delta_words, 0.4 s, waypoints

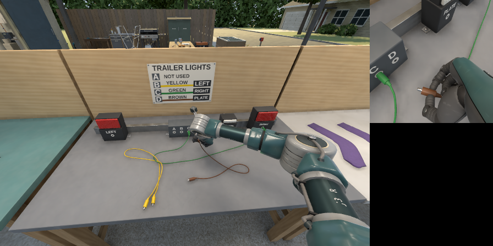R 69 529 530, -41 88 25, 87 29 40, 2, tips 18 34 106, 18 57 108, 7 45 63, -10 42 56, -22 42 51. Base. Camera 591, 0 60 80, 100 0 0

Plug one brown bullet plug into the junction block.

R right 1 down 20 away 49 tipnear 1 cw 17 tipleft 3 close 2t500505497i501493496m500500500r500499500l500500500 B500500500
